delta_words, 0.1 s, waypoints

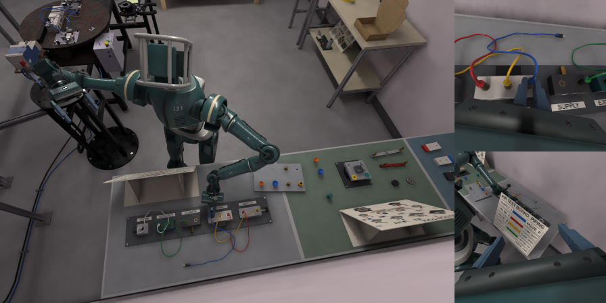R -582 738 581, 57 58 -59, -51 -32 -80, 110. L -52 1168 268, -6 70 -72, -100 0 9, 12. Base. Camera 2099, 2 88 48, 100 -3 0

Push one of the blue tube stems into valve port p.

R right 0 L down 1 away 1 tipaway 1 close 12 B500500500
